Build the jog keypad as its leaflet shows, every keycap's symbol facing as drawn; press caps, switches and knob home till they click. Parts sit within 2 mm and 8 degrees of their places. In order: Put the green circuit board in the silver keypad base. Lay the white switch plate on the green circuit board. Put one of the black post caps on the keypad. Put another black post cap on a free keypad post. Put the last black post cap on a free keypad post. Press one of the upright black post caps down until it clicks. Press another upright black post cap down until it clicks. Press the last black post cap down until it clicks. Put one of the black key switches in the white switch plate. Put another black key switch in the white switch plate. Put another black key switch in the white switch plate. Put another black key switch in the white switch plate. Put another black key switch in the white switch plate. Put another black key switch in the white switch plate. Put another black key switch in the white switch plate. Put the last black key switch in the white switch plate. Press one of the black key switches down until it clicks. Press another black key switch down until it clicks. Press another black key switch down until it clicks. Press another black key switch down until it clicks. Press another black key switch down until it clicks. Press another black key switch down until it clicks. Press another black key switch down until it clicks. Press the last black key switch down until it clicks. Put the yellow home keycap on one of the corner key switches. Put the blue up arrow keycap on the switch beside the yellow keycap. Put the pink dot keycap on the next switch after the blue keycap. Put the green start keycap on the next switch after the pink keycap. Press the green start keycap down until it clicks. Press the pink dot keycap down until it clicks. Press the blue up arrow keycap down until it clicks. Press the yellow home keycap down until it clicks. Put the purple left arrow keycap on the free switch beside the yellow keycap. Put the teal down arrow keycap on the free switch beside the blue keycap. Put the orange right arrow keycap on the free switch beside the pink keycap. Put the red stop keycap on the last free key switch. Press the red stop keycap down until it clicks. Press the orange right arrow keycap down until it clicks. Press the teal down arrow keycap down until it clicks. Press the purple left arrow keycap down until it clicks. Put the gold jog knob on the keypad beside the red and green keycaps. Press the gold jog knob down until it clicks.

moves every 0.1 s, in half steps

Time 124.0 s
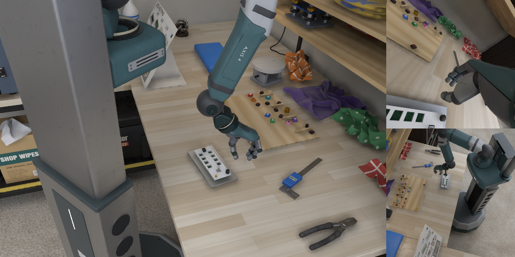C537 R548677453500600500600500509025t515527624i524567625m507567625e543540447

R607498585500480500500
R607500585500482500500
R606500587500484500500
R606500589500484500500
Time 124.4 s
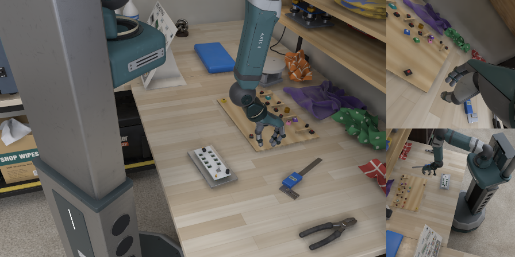C537 R570677470499600500598501522025t515527624i524567625m507567625e541536458

R606498587500486500500
R605500585501488498500
R605500583501490498500
R605500585502490500500
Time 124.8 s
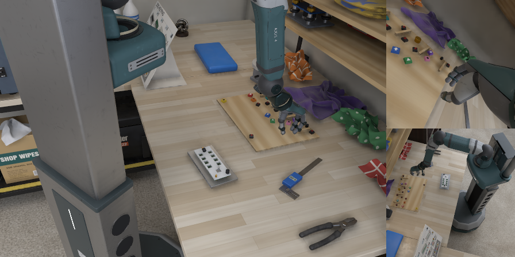C537 R592677487500600500595500530025t515527624i524567625m507567625e540540466

R605500585500492500500
R603504582501492498500
R589514571501494498500
R569522555501496498500
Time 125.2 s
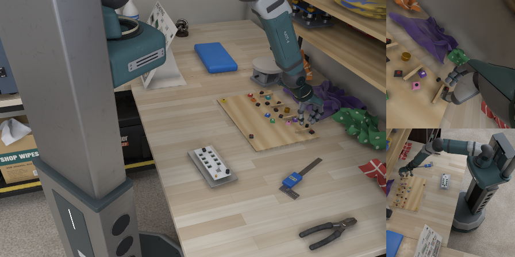C537 R612679502499600500594501535025t515527624i524567625m507567625e538553471

R539516532
R513506511
R502500500500500498500
hold
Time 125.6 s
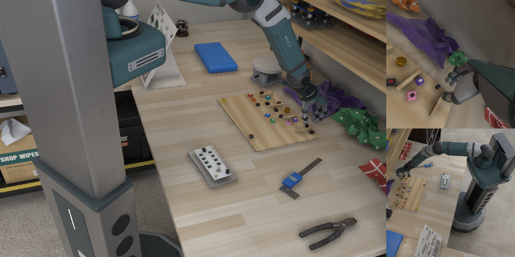C537 R615681505500600500593500536025t515527624i524567625m507567625e537560471

R500502500500500500500
hold
R499502502t500499500i500501500m500501500
R498512515500498500500
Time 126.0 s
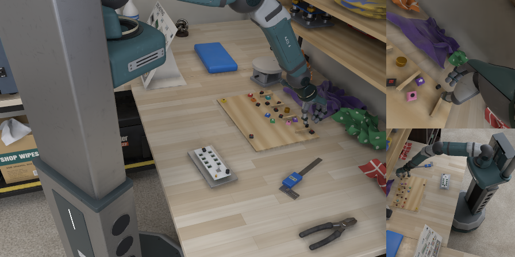C537 R615681505500600500593500536026t515527624i524567625m507567625e537560471

R496526526500496500500
R497532521500496500500t500499500
R499528511
R500516502
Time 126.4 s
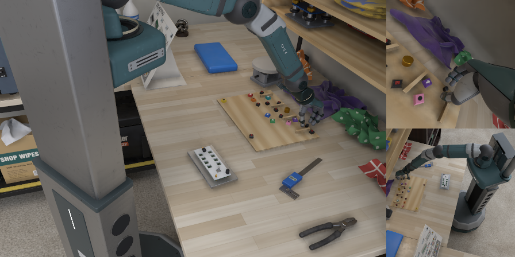C537 R614687509500600500593500538027t515526624i524568625m507568625e535568472

hold
hold
hold
Rt500505500i500497500m500496500
hold
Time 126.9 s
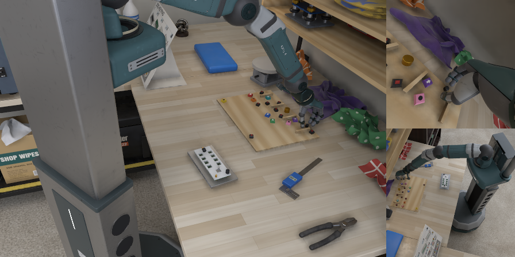C537 R615687509500600500593500538024t515527624i524567625m507566625e535569472

Ri500497500m500496500
Rt500504500i500496500m500496500
Rt500503500m500496500
Rt500503500i500496500m500496500
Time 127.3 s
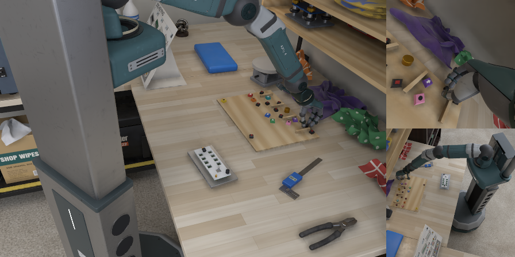C537 R615687509500600500593500538015t515532624i524562625m507561625e535569472

Rt500504500i499496500m500495500
Rt500504500m500495500
Rt500504500i500496500m500495500
Rt500504500i500496500m500495500
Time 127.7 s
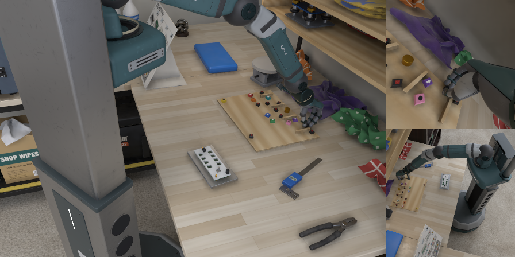C537 R615687509500600500593500538007t516535625i524558625m507557626e535569472

Rt500499500m500501500
Ri500496501m500501500
Ri500496500
Ri500494500
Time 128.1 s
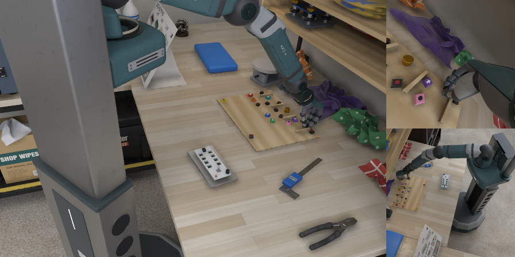C537 R615687509500600500593500538007t515534625i524554626m507557626e535569472

Rt500505499i499498499m500498499
Rt500508498m499497499
Rt500507499
R500496500
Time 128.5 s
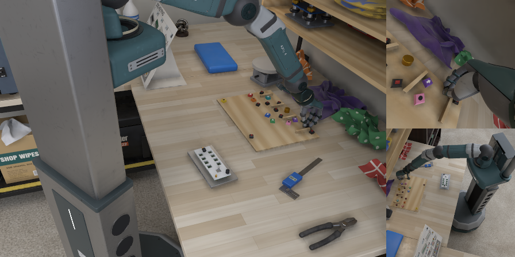C537 R615687509500600500593500538004t515536624i524555626m506557626e535569472

R500492500t501505499i499497499m500497499
R500488500t501506498
R498480499t501507498i499495498m500495498
R493464496t500507498
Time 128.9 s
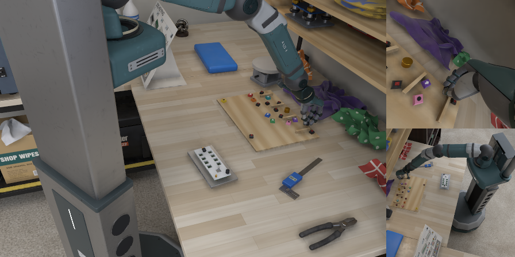C537 R614684509500600500593500538003t516537624i523554625m506556625e536565473

R474456478500502500500
R445458454500504500500
R420470435500506500500i500497499
R408484428499506502500t500509497
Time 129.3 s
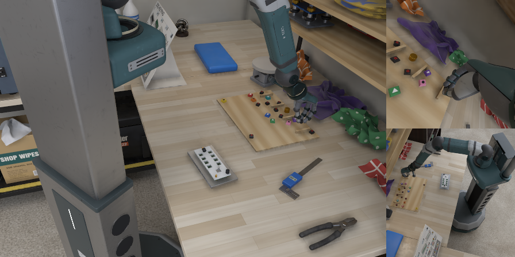C537 R602676499501600501594499535003t515536625i524553625m506556625e538548472

R405496424499506502500t500510497i499496499m500495498
R405502422499508502500
R405502422500508502500
R405502422500510500500
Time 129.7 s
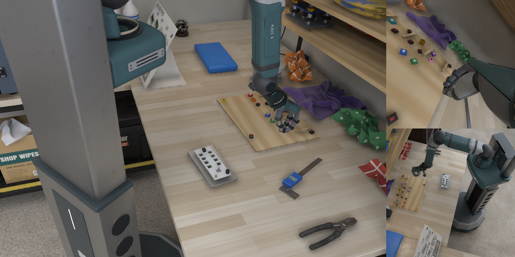C537 R583676484501600500595499530002t515537624i524553625m506556626e539538467

R407502422500510500500
R407504422499512502500
R407502422499512502500
R407502424500514500500
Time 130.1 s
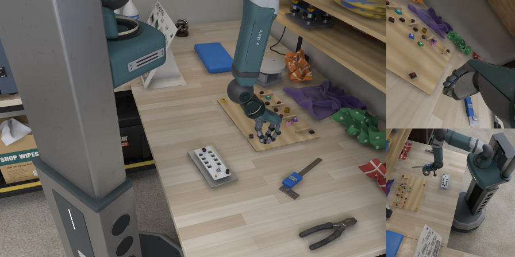C537 R563676469500600500598500522002t515537624i524553625m506556626e540535461

R407502422500514500500
R407502422499516502500
R407502422499518502500
R404502421500522500500
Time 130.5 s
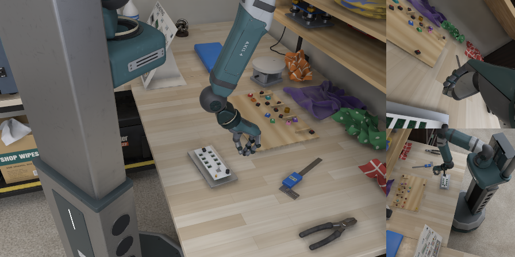C537 R544676453500600500600500510002t515537624i523553625m506556626e543538451

R405502422500524500500
R407504424500526500500
R425510436498524500500
R450516457498518500500
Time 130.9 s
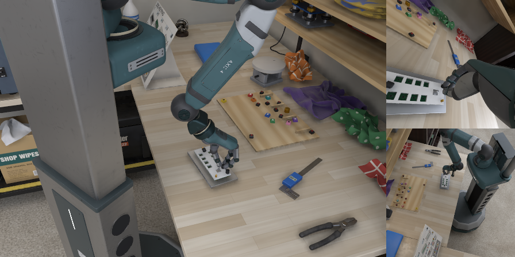C537 R527677440500600500600500493002t515537624i523553625m506556626e544547437

R471518474498510500500t500507498i500497499
R484514485500506500500t500506498i500498499
R492508492500504500500
hold
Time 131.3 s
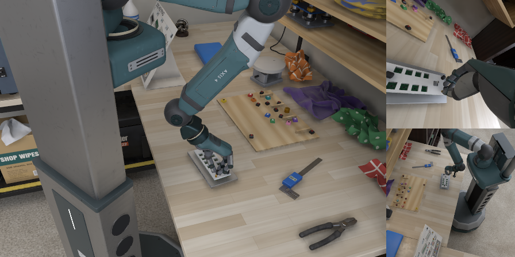C537 R524679438501600500599500489002t515537624i524553625m506556626e543553432

R499502496
hold
hold
hold
R496504501
